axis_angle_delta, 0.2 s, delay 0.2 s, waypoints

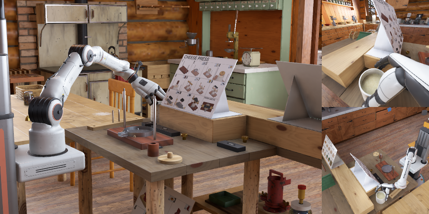R 830 228 95, 56 6 -83, 10 -99 0, 130, tips 21 -9 177, 34 142 178, 9 142 178, -14 57 94, -30 55 84. Base. Camera -737 -1873 567, 59 79 -18, 80 -60 0

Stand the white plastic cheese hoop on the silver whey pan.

position: 0.0 0.0 -1.4; rotation: 0.97 0.17 -0.18 0.1; gripper: 11.9; thumb: 0.0 0.5 0.0; index: 0.0 -0.6 0.1; middle: 0.0 -0.5 0.0; ring: 0.0 0.0 0.1; little: 0.0 0.0 0.0
